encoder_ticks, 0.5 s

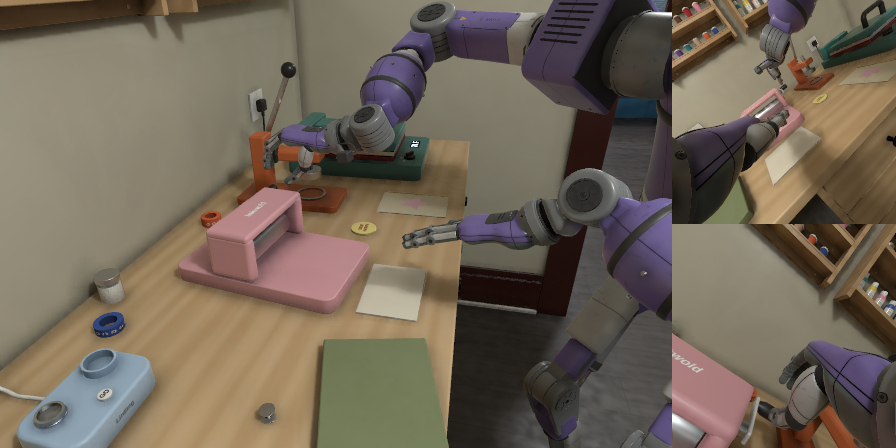R joints -28 100 30 112 6 -76 116, 511 -537 902, 35 -45 -82, 51 -65 57, 36, tips 15 21 124, 21 73 125, 4 72 125, -12 73 122. L joints 77 23 -76 126 26 -63 34, 373 -128 831, 12 -21 -97, -49 84 -24, 30, tips 60 -102 76, 26 -140 101, 4 -153 103, -18 -145 98. Torso joints 367. Camera 839 311 1248, -42 -78 -47, -87 49 -4
1731,3185,2392,3328,2121,1186,3368,36,15,21,124,21,73,125,4,72,125,-12,73,122,2922,2311,1179,3477,2339,1327,2440,30,60,-102,76,26,-140,101,4,-153,103,-18,-145,98,367

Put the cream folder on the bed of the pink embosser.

1731,3185,2392,3328,2120,1186,3368,37,15,21,124,21,73,125,4,73,125,-12,73,122,2845,2315,1129,3359,2250,1465,2418,29,56,-104,75,26,-143,97,4,-153,102,-18,-145,98,367
